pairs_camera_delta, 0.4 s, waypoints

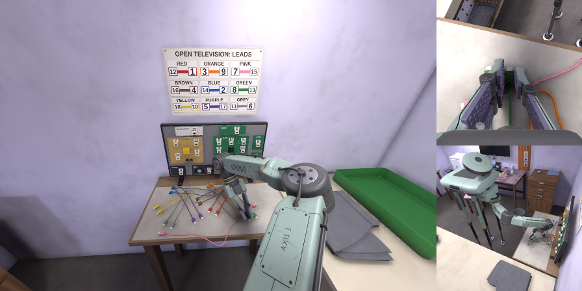R 121 292 622, 42 90 -10, -89 38 -25, 14. Base. Head -3 27. Camera 566, 0 -89 -45

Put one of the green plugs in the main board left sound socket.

position x=-4 y=-1 z=-2 rotation rx=-0.6 ry=-0.5 rz=+0.7 grip=-14 | base forward=+0 left=+0 turn_left=+0.0
